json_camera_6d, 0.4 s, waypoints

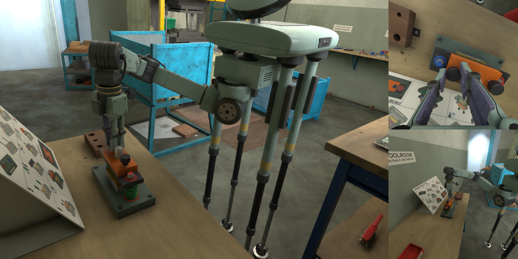R -238 34 747, -8 89 44, 82 31 -48, 25. Base. Camera 523, 7 -89 -44
{"arm": {"position": [-0.238, 0.034, 0.747], "rotation": [0.567, -0.327, 0.756, 0.820, 0.309, -0.481], "gripper": 0.025}, "base": [0.000, 0.000, 0.000]}

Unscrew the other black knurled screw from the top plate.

{"arm": {"position": [-0.237, 0.035, 0.747], "rotation": [0.571, -0.325, 0.754, 0.817, 0.310, -0.485], "gripper": 0.040}, "base": [0.000, 0.000, 0.000]}
